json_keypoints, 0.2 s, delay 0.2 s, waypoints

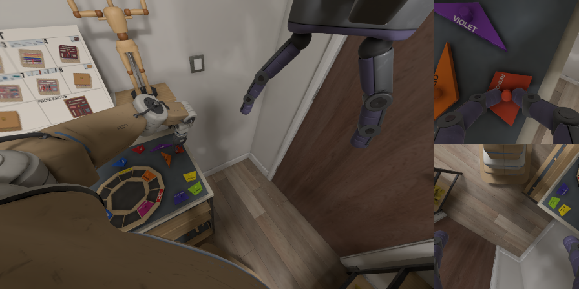R 283 24 530, 0 0 -100, 0 100 0, 126, tips 0 -74 146, 0 74 147. L 478 515 34, 4 38 -93, 100 -10 0, 9, tips 0 13 146, 0 -13 147. Base. Camera 88 42 650, 61 33 -72, 48 -88 0
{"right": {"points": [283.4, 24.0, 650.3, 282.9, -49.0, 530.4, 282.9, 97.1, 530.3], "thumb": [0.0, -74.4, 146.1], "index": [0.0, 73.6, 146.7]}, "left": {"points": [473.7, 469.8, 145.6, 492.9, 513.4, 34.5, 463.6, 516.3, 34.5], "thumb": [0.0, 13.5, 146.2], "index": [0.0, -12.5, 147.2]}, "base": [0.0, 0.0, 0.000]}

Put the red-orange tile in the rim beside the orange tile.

{"right": {"points": [284.1, 23.7, 650.1, 283.8, -49.2, 530.1, 283.7, 96.9, 530.2]}, "left": {"points": [462.1, 471.5, 181.9, 476.6, 515.7, 70.8, 456.7, 517.6, 70.8], "thumb": [0.0, 2.6, 141.2], "index": [0.0, 3.3, 139.7]}}
